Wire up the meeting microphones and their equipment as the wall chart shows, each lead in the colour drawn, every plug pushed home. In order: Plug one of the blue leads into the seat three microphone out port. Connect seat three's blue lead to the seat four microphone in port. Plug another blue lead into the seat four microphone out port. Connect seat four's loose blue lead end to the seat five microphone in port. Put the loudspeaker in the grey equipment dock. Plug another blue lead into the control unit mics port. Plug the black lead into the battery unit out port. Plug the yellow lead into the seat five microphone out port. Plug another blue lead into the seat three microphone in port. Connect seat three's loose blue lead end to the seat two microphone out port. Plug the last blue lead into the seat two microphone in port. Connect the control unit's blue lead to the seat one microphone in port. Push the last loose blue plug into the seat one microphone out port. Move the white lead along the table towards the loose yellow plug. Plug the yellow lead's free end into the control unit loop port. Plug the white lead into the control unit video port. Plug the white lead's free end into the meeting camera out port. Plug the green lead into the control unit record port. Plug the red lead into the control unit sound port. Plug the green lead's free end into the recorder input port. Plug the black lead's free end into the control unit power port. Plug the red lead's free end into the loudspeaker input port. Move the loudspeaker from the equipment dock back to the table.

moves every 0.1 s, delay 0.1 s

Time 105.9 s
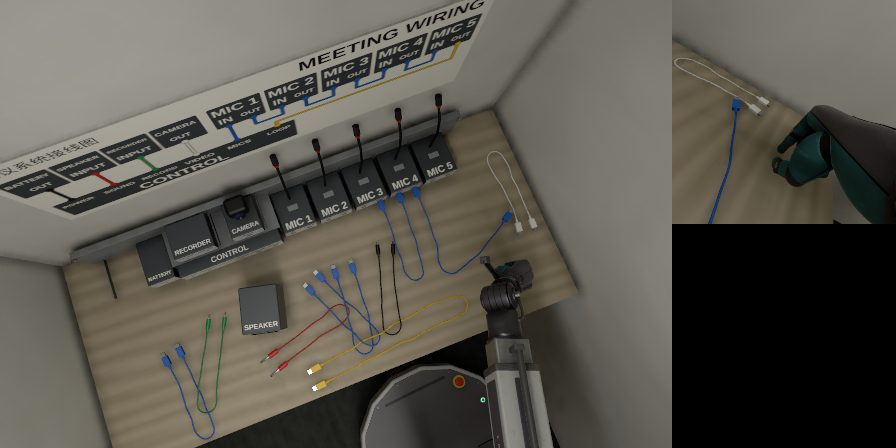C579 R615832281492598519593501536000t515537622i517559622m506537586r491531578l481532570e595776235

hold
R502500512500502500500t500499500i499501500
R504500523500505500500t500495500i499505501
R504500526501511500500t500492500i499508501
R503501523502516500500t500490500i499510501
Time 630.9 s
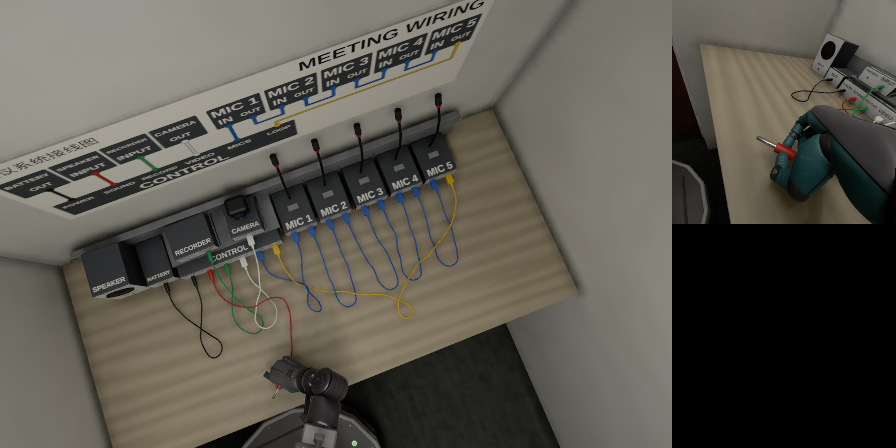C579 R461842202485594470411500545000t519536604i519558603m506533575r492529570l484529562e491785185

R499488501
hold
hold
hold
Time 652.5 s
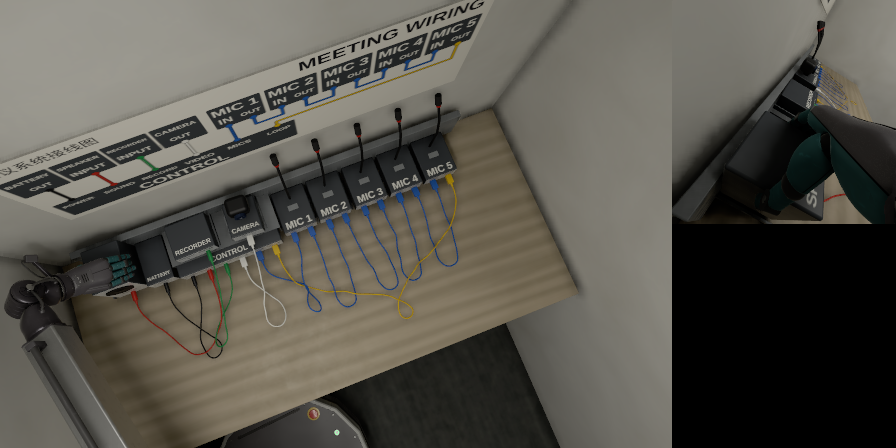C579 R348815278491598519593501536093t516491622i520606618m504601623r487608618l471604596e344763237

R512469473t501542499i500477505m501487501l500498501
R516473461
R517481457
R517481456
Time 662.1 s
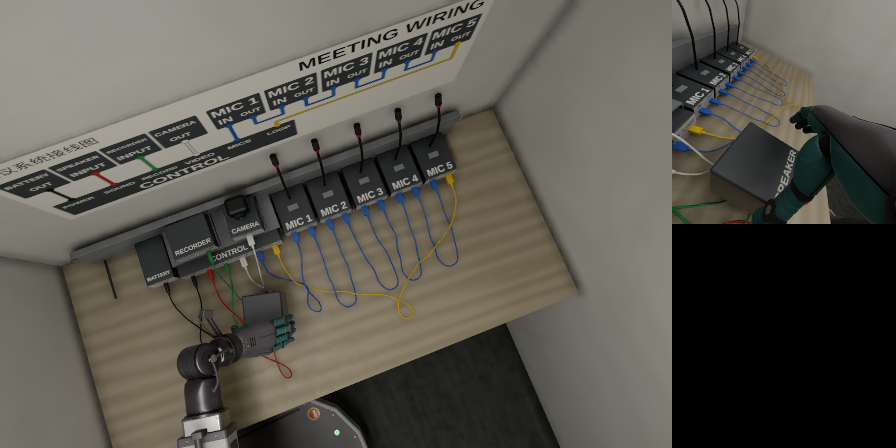C579 R454801243495598520599501516093t514477615i521617611m504618615r488618611l471613589e435751201

hold
hold
R501493501t501502501i500497502m500498502r500498502l500497502
R503486500t501506503i500493504m500494504r500495504l500494505
R505482500t501509505i500490506m500491506r500491506l500491507
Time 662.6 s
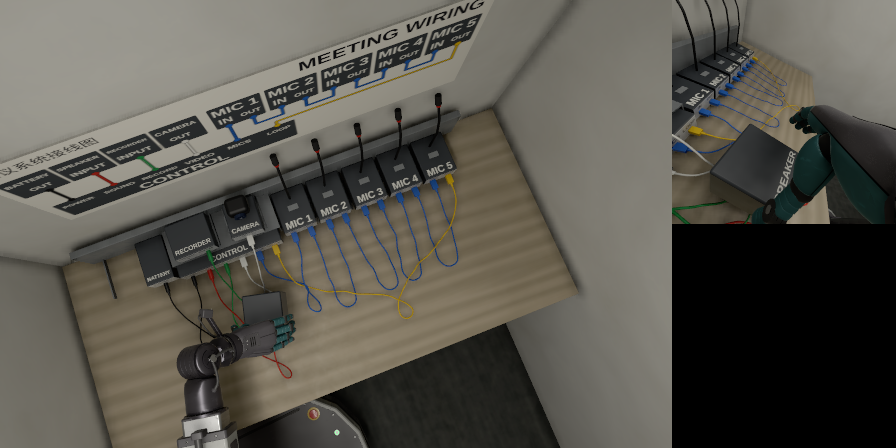C579 R454798243495598520599501516093t515479616i521614613m504616617r488617613l472611591e435748201

R507484501t500511505i500489506m500489506r500489506l500491507
R507489503i500490505m500489504r500491504l500491506
R507496503i500496502m500495502r500494502l500496503
R506500502t500504501i500498501m500497501r500496501l500497502
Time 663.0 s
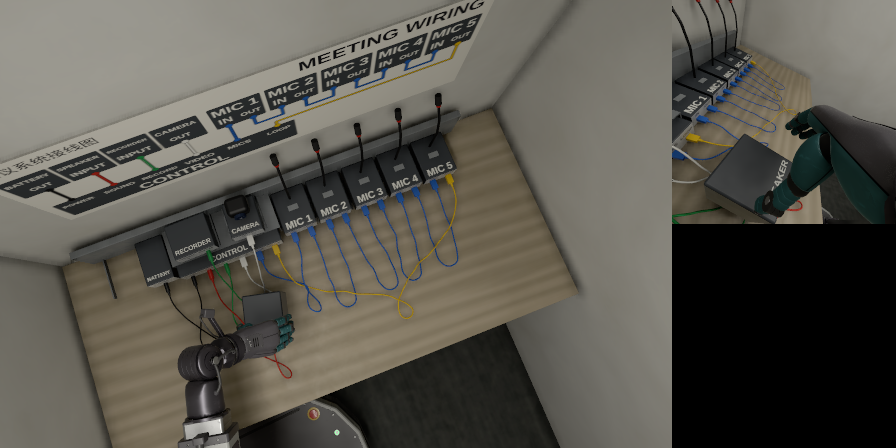C579 R457793244495598520599501516093t515489621i521603619m504604622r488606619l472601599e437745201

R505500502t500505501i500499501m500498501r500497501
R503500501t500502500
Rt500501500i500498501m500498500
Rt500503501i500501500
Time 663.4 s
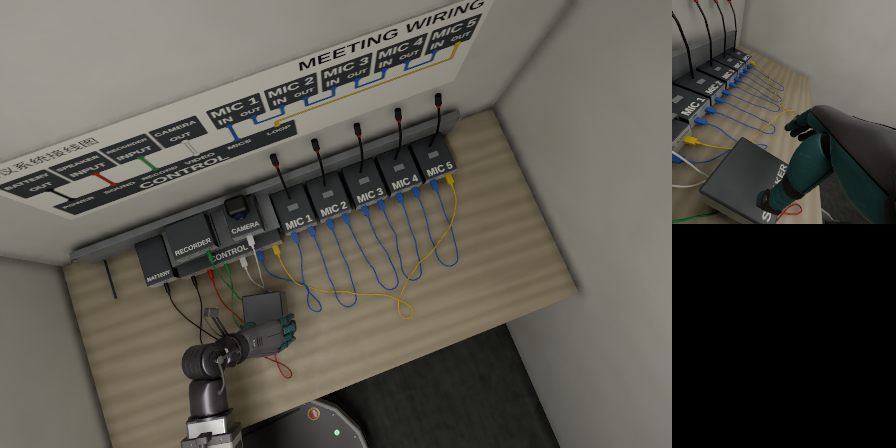C579 R458793244495598520599501516093t515493622i521602620m504602623r488602620l472599600e439745201

Rt500512501i500497501m500497500
Rt500501500i500499500m500500499
Rm500501500
R502500502t500493499i500501500m500502500
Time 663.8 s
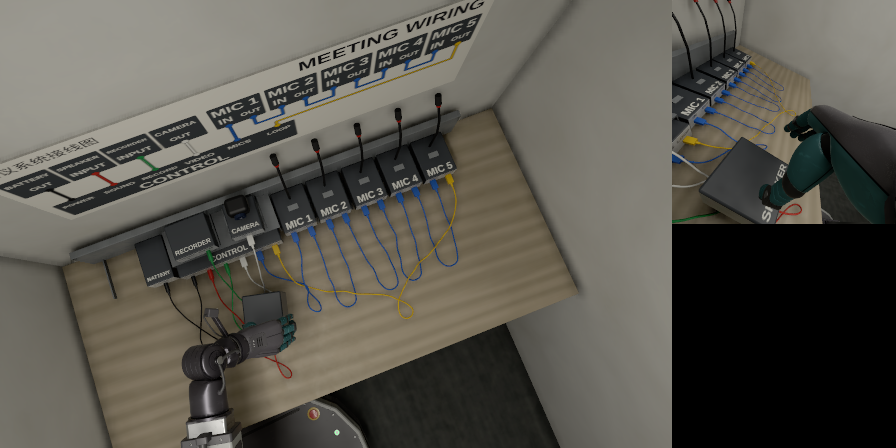C579 R458793244495598520599501516088t515497623i521600620m504601623r488602620l472599600e439745201

R511496503t500492499i500504499m500505500r500504499l500503498
R522491504t500491498i500508497m500508498r500507497l500506496
R533487504t499489496i500510495m500510496r500510496l501506496
R541486505t501489495i500510494m500511494r500509495l500509493
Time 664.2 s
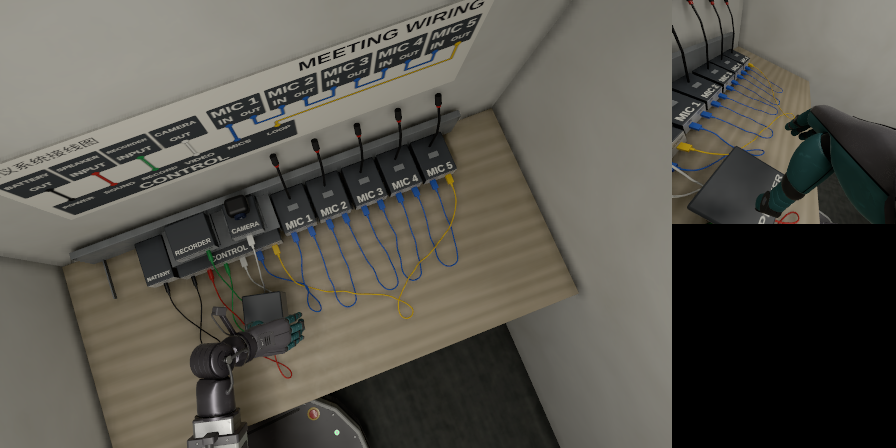C579 R465791245495598520599501516093t514489621i521605618m504607622r488607618l472603597e442743202

R547487506t501491496i500510494m500508495r500507496
R549489507t499495498r500505496
R550492507t499498499i500502498l500503497
R551494507t500500499
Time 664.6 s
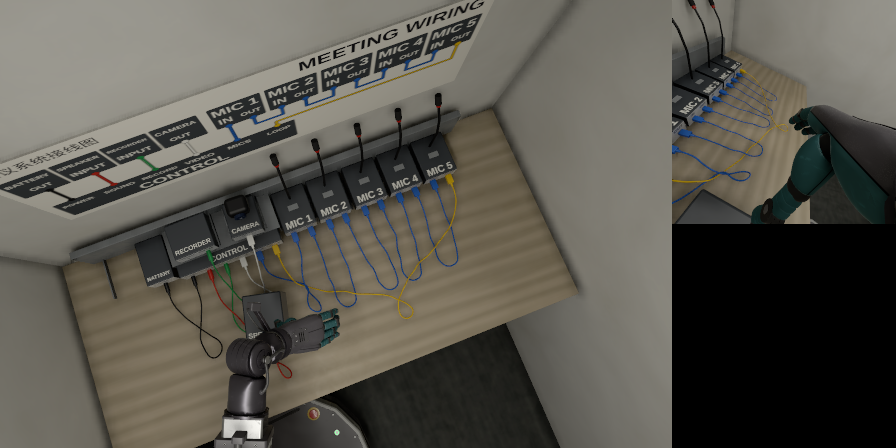C579 R487785248495598520599502517093t514478617i521616612m504616616r488616613l472611591e462738205

R550495506t501500499l500501499
R550495506
R545495506
R538496506
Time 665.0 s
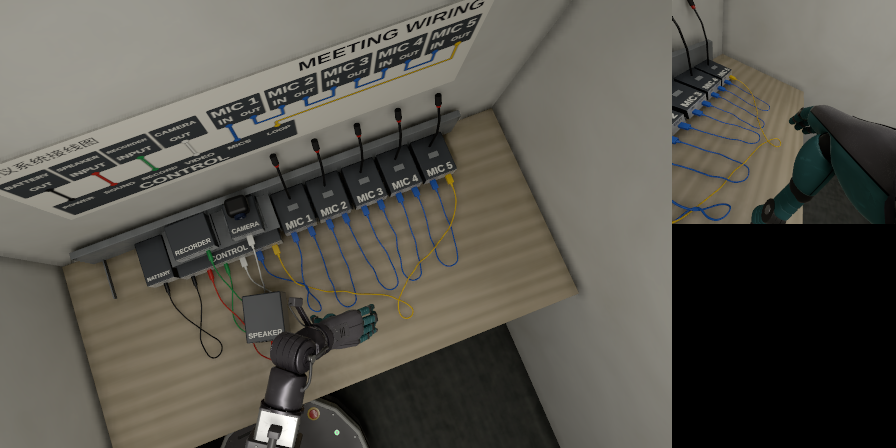C579 R507783250495598520599502517093t515479616i521615612m504617616r488617612l472612590e478736208

R531497505
R524498503
R513499502
hold
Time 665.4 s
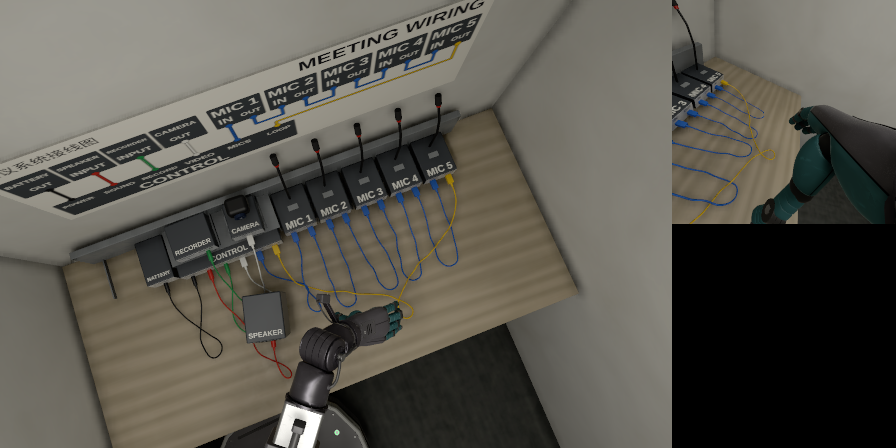C579 R518782252495598520599502516093t515479616i521615612m504617616r488617612l472612590e487735209

hold
R499500501
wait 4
R498500501
hold
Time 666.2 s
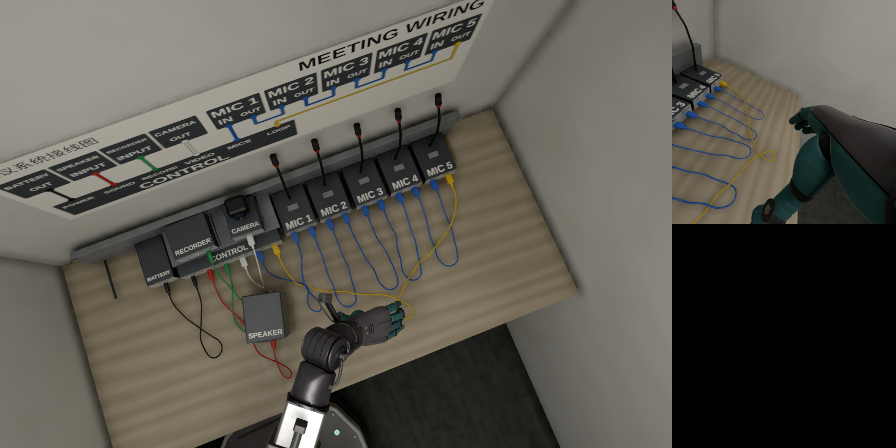C579 R518782252495598520599501516093t515479616i521615612m504617616r488617612l472612590e486735210

hold
hold
hold
hold
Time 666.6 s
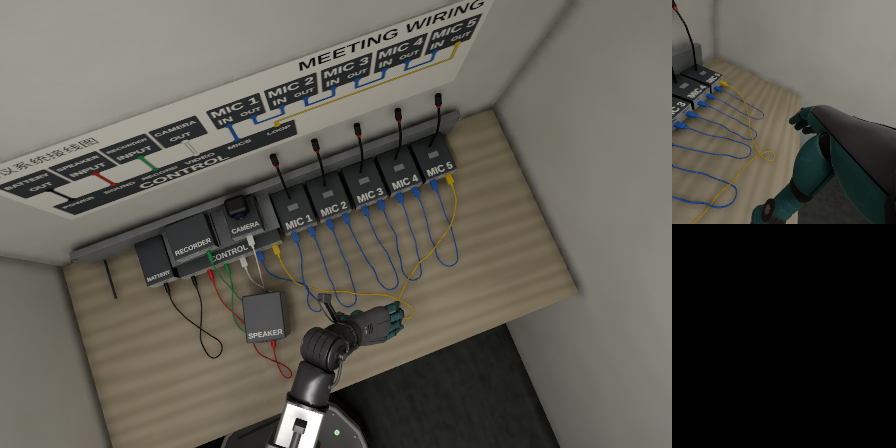C579 R517782252495598520599501516093t515479616i521615612m504617616r488617612l472612590e486735210

hold
hold
hold
hold
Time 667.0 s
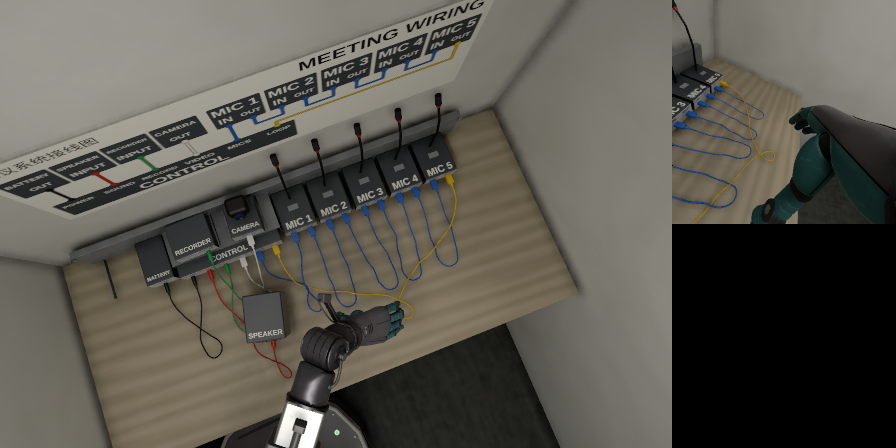C579 R517782252495598520599501516093t515479616i521615612m504617616r488617612l472612590e486735210

done
